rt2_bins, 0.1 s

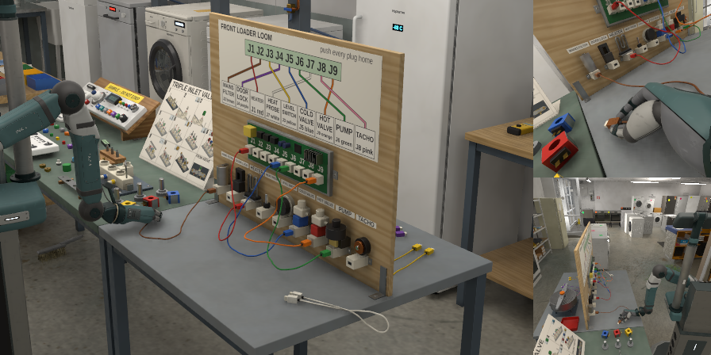R -51 560 15, -66 61 -44, 68 74 0, 5, tips 15 33 124, 16 60 125, 6 44 67. Base. Camera 2333 -55 995, -87 37 -33, 39 92 -1

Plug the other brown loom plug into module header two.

0 127 135 138 128 129 128 255 128 129 128 128 127 127 128 128 127 128 128 128
